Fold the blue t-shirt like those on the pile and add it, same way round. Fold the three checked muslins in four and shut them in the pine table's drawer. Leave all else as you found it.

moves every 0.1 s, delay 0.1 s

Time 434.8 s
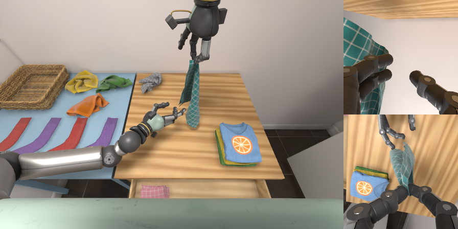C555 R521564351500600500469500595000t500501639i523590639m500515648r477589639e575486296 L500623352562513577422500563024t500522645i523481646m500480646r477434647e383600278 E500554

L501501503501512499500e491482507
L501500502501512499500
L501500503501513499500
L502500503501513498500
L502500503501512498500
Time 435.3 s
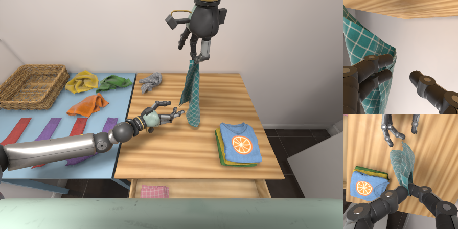C555 R521564351500600500469500595000t500501639i523590639m500515648r477589639e575486296 L501623353579510561439500579024t500522645i523481646m500480646r477434647e378592280 E500554

L503500505501512499500
L505500508501512499500
L507500509501512499500
L509499509501511498500
L509499507501509498500
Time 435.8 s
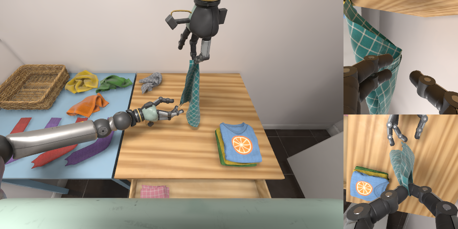C555 R521564351500600500469500595000t500501639i523590639m500515648r477589639e575486296 L503624357591507541458500591024t500522645i523481646m500480646r477434647e380588285 E500554

L510500503500507499500
L511500499
L512499495
L512499493
L510499494
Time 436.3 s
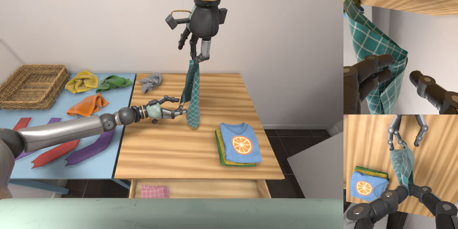C555 R521564351500600500469500595000t500501639i523590639m500515648r477589639e575486296 L509624357594505534466501594024t500522645i523481646m500480646r477434647e384589290 E500554

L506499497
hold
hold
hold
hold
hold
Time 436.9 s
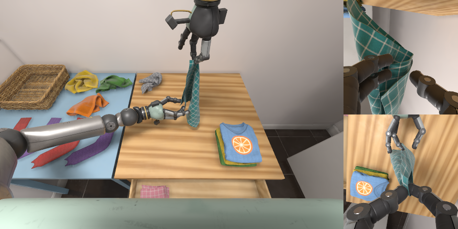C555 R521564351500600500469500595000t500501639i523590639m500515648r477589639e575486296 L511624357594505534466501594024t500522645i523481646m500480646r477434647e385590290 E500554

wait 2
L502495498501500500500
L503491498
L503489499
L502489498
L501489498
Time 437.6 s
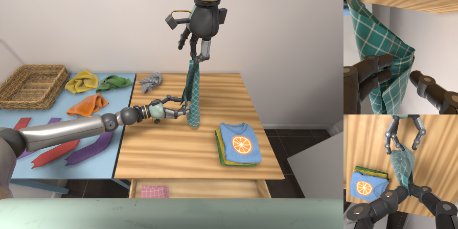C555 R521564351500600500469500595000t500501639i523590639m500515648r477589639e575486296 L512621356594505534466500594024t500522645i523481646m500480646r477434647e385589291 E500554

L500489499e498493504
L500489499
L500490499
L501493499
L501497499
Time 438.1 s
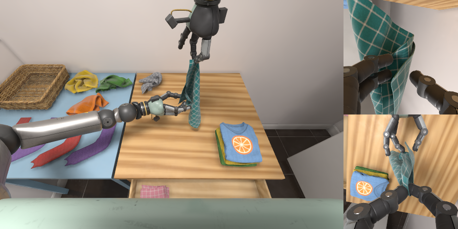C555 R521564351500600500469500595000t500501639i523590639m500515648r477589639e575485296 L512615356594505534466500594024t500522645i523481646m500480646r477434647e383586291 E500554

hold
hold
hold
hold
hold
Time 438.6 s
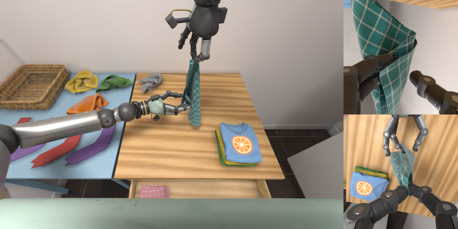C555 R521564351500600500469500595000t500501639i523590639m500515648r477589639e575485296 L512615356594505534466500594024t500522645i523481646m500480646r477434647e383586291 E500554

hold
hold
hold
hold
hold
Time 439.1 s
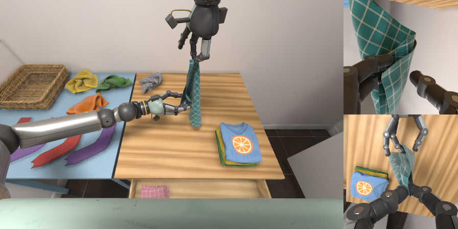C555 R521564351500600500469500595000t500501639i523590639m500515648r477589639e575486296 L512615356594505534466500594024t500522645i523481646m500480646r477434647e383586291 E500554

hold
hold
hold
hold
L499498496
L498498493
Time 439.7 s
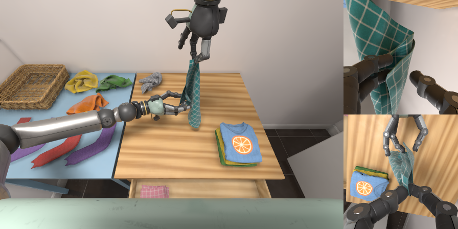C555 R521564351500600500469500595000t500501639i523590639m500515648r477589639e575486296 L512615356594505534466500594024t500522645i523481646m500480646r477434647e383586291 E500554

hold
L500499497
hold
hold
Lt500496500i500502500m500502500
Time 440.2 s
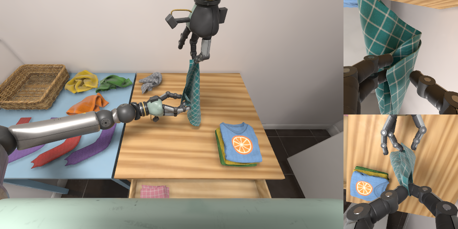C555 R521564351500600500469500595000t500501639i523590639m500515648r477589639e575486296 L511614355594505534466500594024t500522645i523481646m500480646r477434647e382585290 E500554

Lt500493499i500502501m500505499
Li500502501
Lt500493499i500503500m500505499
Lt500493499i500503500m500505499
Lt500493498
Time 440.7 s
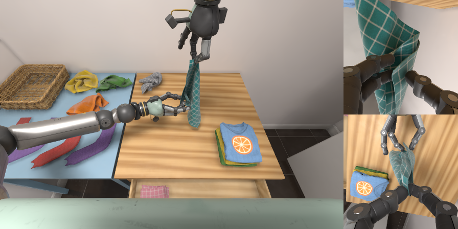C555 R521564351500600500469500595000t500501639i523590639m500515648r477589639e575486296 L511614355594505534466500594012t500514644i523483647m500485645r477434647e382585290 E500554

Lt500493498m500504499
Lt500493498m500504499
Lt500494498m500504499
Lt500494498m500504499
Lt500494498
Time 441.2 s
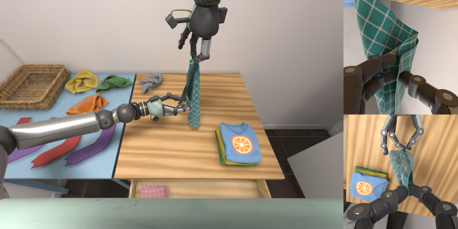C555 R521564351500600500469500595000t500501639i523590639m500515648r477589639e575486296 L511614355594505534466500594000t500507642i523485647m500489645r477434647e382585290 E500554

Lt500494498
Lt500493497
hold
hold
hold
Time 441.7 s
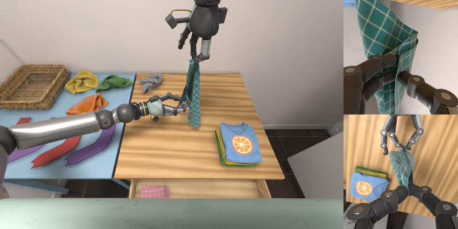C555 R521564351500600500469500595000t500501639i523590639m500515648r477589639e575486296 L511614355594505534466500594000t500505642i523485647m500488645r477434647e382585290 E500554

hold
hold
hold
Lt500495498
hold
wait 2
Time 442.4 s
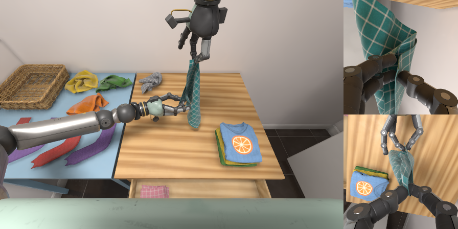C555 R521564351500600500469500595000t500501639i523590639m500515648r477589639e575486296 L511614355594505534466500594000t500505642i523485647m500488645r477434647e382585290 E500554

hold
hold
hold
hold
R502499499501494500500 L496497499500501504500
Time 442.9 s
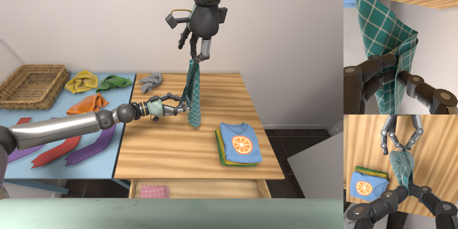C555 R521564351500600500469500595000t500501639i523590639m500515648r477589639e575486296 L511614355594505534466500594000t500505642i523485647m500487646r477434647e382585290 E500554

R503499499501487500500 L491494499499502507500
R503499499500485500500 L489493499498503508500
R502500499500485500500 L490494499498503508500
R502500499500485500500 L490494500498503508500
R503500499500484500500 L490494500498502508500
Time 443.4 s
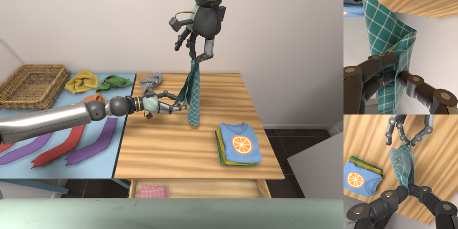C555 R522564352500600500447500585000t500501639i523590639m500515648r477589639e575485295 L506612354594518530470498595000t500505642i523485647m500487646r477434647e378578290 E500554

R503500499500484500500 L490493499499502508500
R503500499500485500500 L491493498499502507500
R503500499500485500500e496496497 L491493499499502507500
R502500500501485500500 L491493499499502508500
R502500500501485500500 L491493499499502508500
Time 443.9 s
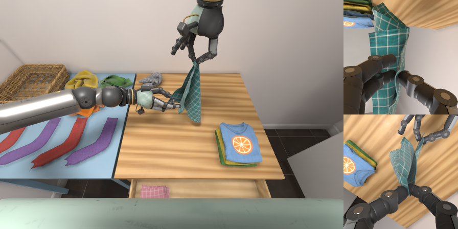C555 R523565352500600500424500565000t500501639i523590639m500515648r477589639e574483293 L500609354591531526474497596000t500505642i523485647m500487646r477434647e375570290 E500554

R503500499500485500500 L492494499498501508500
R503500499500485500500 L492493499499501508500
R503501500500485500500 L492492499499502508500
R502501500500485500500 L493492499499502507500
R502501500500485500500 L493492500499501507500
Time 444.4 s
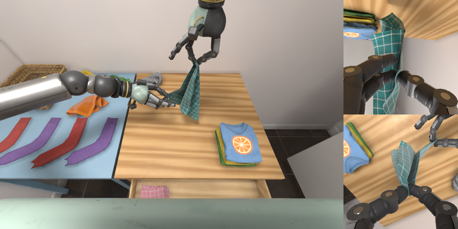C555 R524565352500600500409500541000t500501639i523590639m500515648r477589639e574482292 L495606354586545522477495597000t500505642i523485647m500487646r477434647e374563290 E500554

R503501499500485500500e500503504 L492493499499501508500
R503500499500484500500 L492492499499502508500
R503501500500485500500 L494492499499502508500
R502501500500485500500 L495491499499501508500
R502501499501485500500e500503503 L494492499499501508500
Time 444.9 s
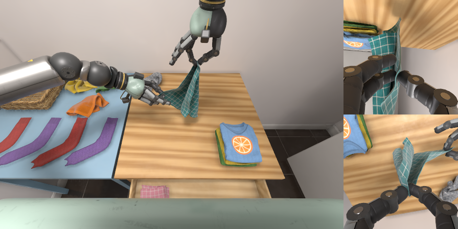C555 R525566353500600500401500515000t500501639i523590639m500515648r477589639e574482292 L491603354580556520480494598000t500505642i523485647m500487646r477434647e374556292 E500554

R502501499501485500500 L493492499500502508500
R502502500500485500500e500504505 L494491499500502507500
R502502500500485500500 L495491499499501507500
R502502500500485500500 L495492499499501508500
R502501500500485500500 L495491499500502508500
